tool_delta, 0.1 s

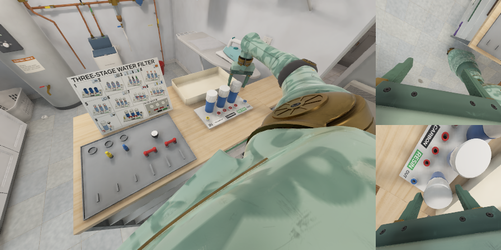R 284 436 636, -1 100 -2, -99 -1 15, 74. L -527 242 -196, 0 100 0, 73 0 69, 110. Base. Head -43 52. Camera 575, 0 79 61, 100 0 0

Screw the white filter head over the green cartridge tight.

R500500500500500479500 L500500500 B500500500 E500500
